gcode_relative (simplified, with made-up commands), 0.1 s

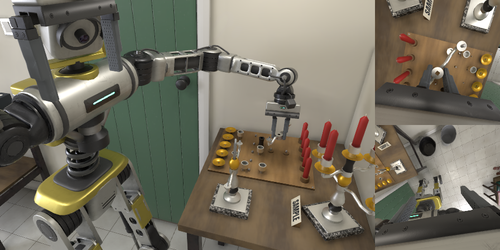R 286 -187 533, 0 0 -100, 0 -100 0, 110. L 480 428 133, 4 -24 -97, -99 -15 -1, 26. Base. Camera 571 -433 648, -41 77 -50, 89 45 -3

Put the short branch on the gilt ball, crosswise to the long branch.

T2 G91 G1 X-7.3 Y-20.9 Z16.0 A-0.2 B0.2 C-6.3 S20.5
